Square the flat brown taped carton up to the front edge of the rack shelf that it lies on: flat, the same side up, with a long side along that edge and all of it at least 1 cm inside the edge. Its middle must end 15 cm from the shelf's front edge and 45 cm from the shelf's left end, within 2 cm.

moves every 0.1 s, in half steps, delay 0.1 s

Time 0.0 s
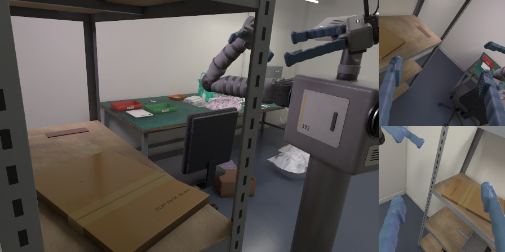C518 R553504474476529407408462512124e535548577 L564502422419529550539462584124e618538326

hold
R491508493502502498500
R480522484504506496500
R461540468507510491500
R443556453511516487500
R428572443512520483500
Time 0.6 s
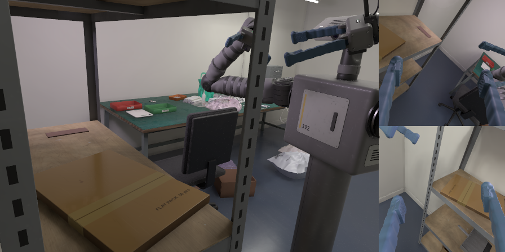C518 R549508470473532409408465515124e535548577 L564502422419529550539462584124e618538326

R419580433514524481500
R415586430516524478500
R411586428516526478500
R408588426518526478500
R408586426516526478500
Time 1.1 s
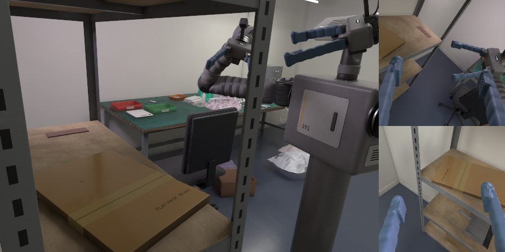C518 R532525456465546418406476526124e530548569 L564502422419529550538462584124e618538326

R408584426516526478500e464504423
R408584424516526478500
R408582424518526478500
R406580423518526480500
R406578423518528480500
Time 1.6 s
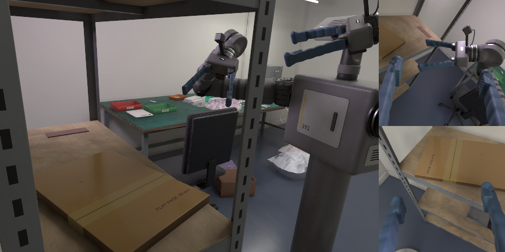C518 R514542441461561431409487540124e523549554 L564502422419529550538462584124e618538326

R404578423516528480500
R404576423516526478500
R404572421516526478500
R404570419516526480500
R404568419516526480500
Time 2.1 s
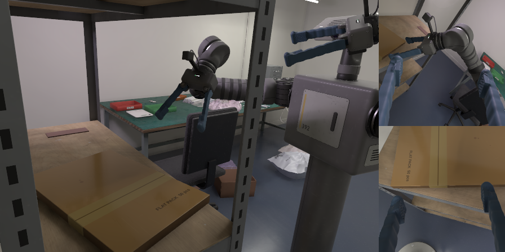C518 R494558424461575447417495555124e518548535 L564502422419529550538462584124e618538326

R404566419516526480500e501476381
R402562417516526480500e508470371
R404556419514526481500
R410548424514524483500
R421540433511520485500
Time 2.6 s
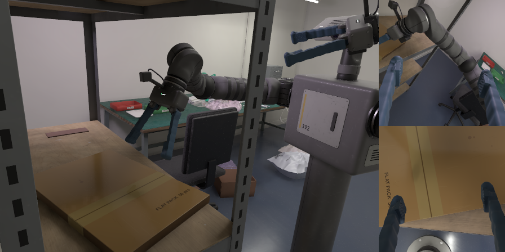C518 R474571407465587464427499569124e519543509 L564502422418529550538462584124e618538326

R432530442509516489500
R447524455
R463516467502506498500
R476510480
R487504489
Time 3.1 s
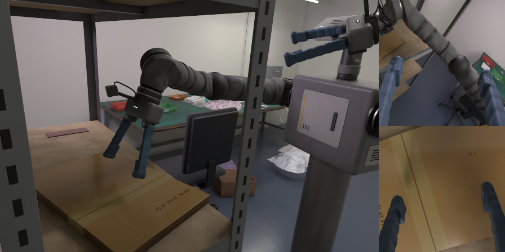C518 R463577398469591472433500574124e527538484 L564502422419529550538462584124e618538326

hold
hold
hold
hold
R493518495
R487536489
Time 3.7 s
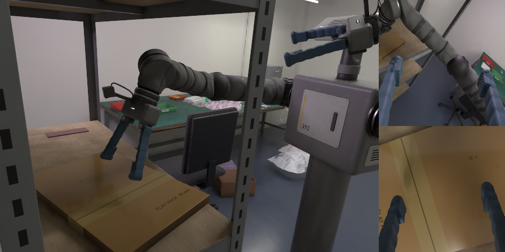C518 R461577396468590472434500575124e528538481 L564502422419529550539462584124e618538326

R487552487
R489554489
R493544495
R496534498
R493520509500502500500
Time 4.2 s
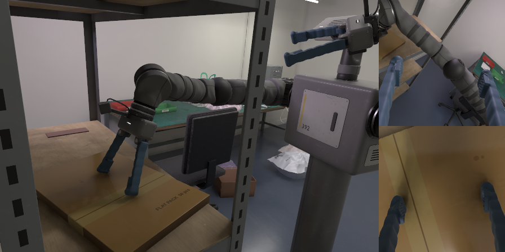C518 R459586394468590472434500575124e530542478 L564502422419529550539462584124e618538326

R488518519500506500500
R476518543500510500500
R462518568500516498500
R449516593502520498500
R440516610502522498500
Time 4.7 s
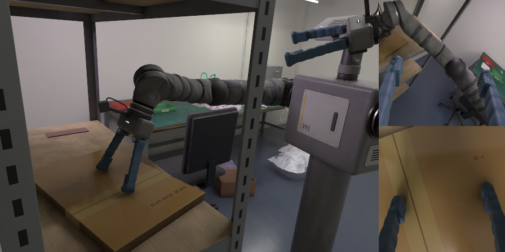C518 R456587400466590473437500578124e527543483 L565502422419529550539462584124e618538326

R435516621502524498500e468520581
R434516625500524498500
R437516617500522498500
R444516606500522498500
R454516589500518498500
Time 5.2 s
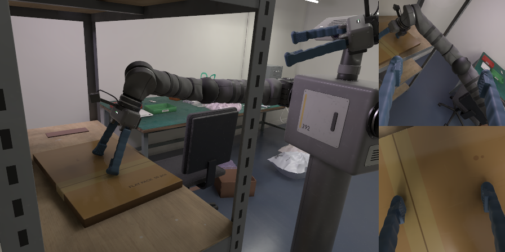C518 R444587423463590478449500586124e521545498 L565502422419529550539462584124e618538326

R461516572500516498500
R471516555
R478516540500510498500e496498520
Re497498514
hold
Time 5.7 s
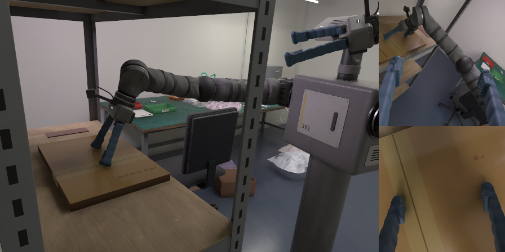C518 R438587434461590481455500589124e519545505 L565502422419529550539462584124e618538326

hold
hold
R497500506
R499484506
R507460511
R523436512500500500500
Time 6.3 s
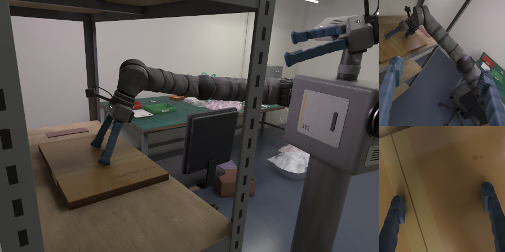C518 R437586436462591482457500590124e519543506 L564502422419529550539462584124e618538326

R553424525
R582426538502500498500
R606434552
R620446557
R624456560502500496500
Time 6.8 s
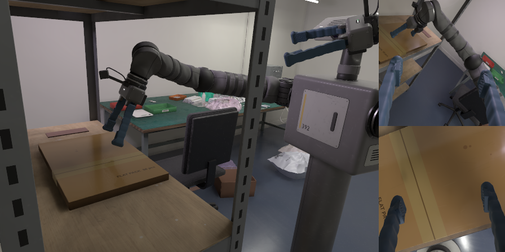C518 R448572441461590482457500590124e518537519 L564502422419529550539462584124e618538326

R626466560
R620470557
R607478550
R584484542502500496500
R563490530e507498535
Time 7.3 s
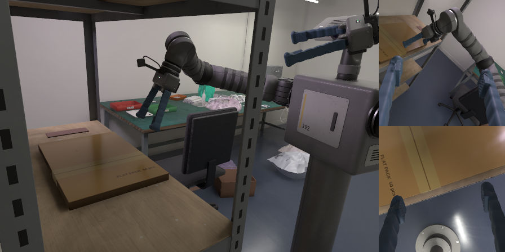C518 R473565453462591482457500590124e520533540 L564502422419529550539462584124e618538326

R538494518
R519498508
hold
hold
hold
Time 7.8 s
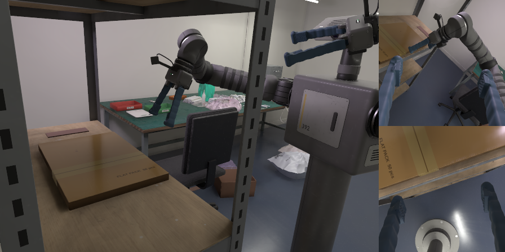C518 R481563457463591483457500590124e521533545 L564502422419529550539462584124e618538326

hold
hold
hold
hold
hold
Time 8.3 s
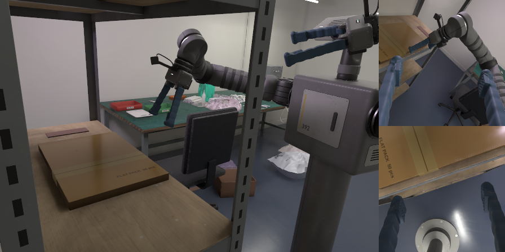C518 R481563457463591483457500590124e521533545 L564502422419529550539462584124e618538326

hold
hold
hold
hold
hold
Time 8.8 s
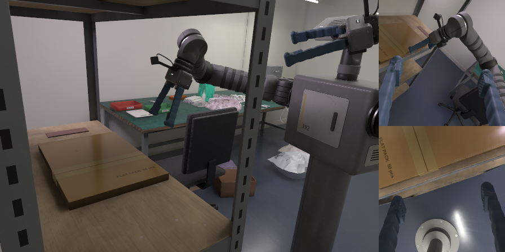C518 R481563457463591483457500590124e521533545 L564502422419529550539462584124e618538326

done
